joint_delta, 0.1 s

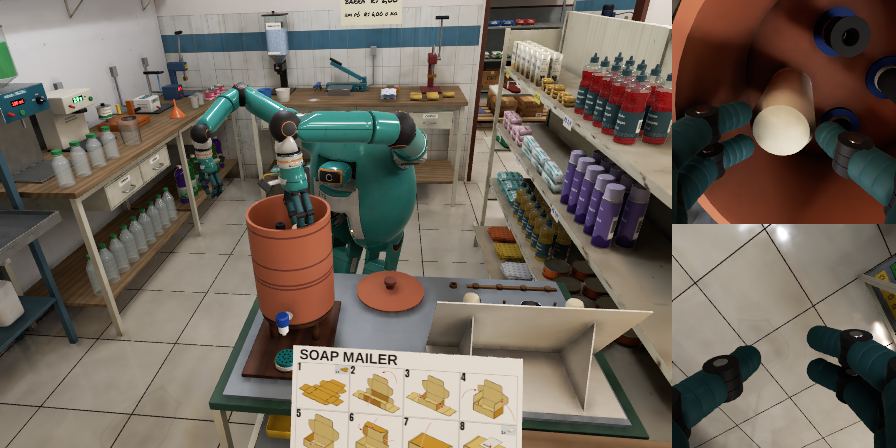R joints 78 116 -79 119 104 -73 -69, 308 -474 980, 0 0 -100, 2 100 0, 28, tips 0 -23 145, 12 22 146, -12 22 147. L joints 121 51 -93 59 -69 100 -83, 570 225 1164, 3 9 -100, -42 -90 -10, 38, tips 0 28 145, 12 -28 147, -12 -26 146. Torso joints 479. Base. Camera 1266 884 1666, -70 -54 -47, -60 80 -4

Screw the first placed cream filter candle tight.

R500500500500500500500501t500500500i500500500m500500500 L507504484510509488748501t500499500i500500500m500498500 B500500500
